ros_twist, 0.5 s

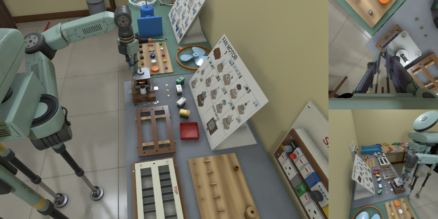R 508 374 133, 0 0 -100, 72 -69 0, 14. Base. Camera 571 -477 770, 6 66 -75, 99 -14 -4

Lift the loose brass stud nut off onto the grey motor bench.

twist: {linear: {x: -0.002, y: 0.012, z: -0.001}, angular: {x: 0.00, y: -0.01, z: -2.10}}
gripper: {position: 0.014}
cmd_vel: {linear: {x: 0.000, y: 0.000}, angular: {z: 0.000}}
